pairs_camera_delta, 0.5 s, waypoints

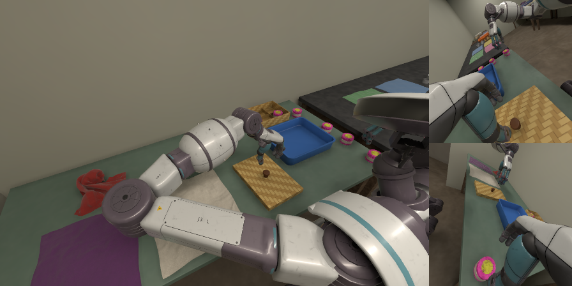R 775 -9 952, 5 75 66, -98 -8 17, 83, tips 21 6 153, 30 110 155, 6 110 155. L 235 63 879, 6 76 65, -89 34 -32, 62, tips 21 -17 153, 30 -99 155, 6 -99 155. Base. Camera 773, -5 -76 -65

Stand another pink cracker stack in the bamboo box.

R: position x=+9 y=+62 z=+45 rotation rx=-0.6 ry=+0.2 rz=-0.3 grip=+1 thumb thumb_x=+0 thumb_y=+0 thumb_z=+0 index index_x=+0 index_y=+0 index_z=+0 middle middle_x=+0 middle_y=+0 middle_z=+0 | L: position x=+0 y=+0 z=+0 rotation rx=+0.0 ry=+0.0 rz=+0.0 grip=+1 thumb thumb_x=+0 thumb_y=+0 thumb_z=+0 index index_x=+0 index_y=+0 index_z=+0 | base forward=+0 left=+0 turn_left=+0.0
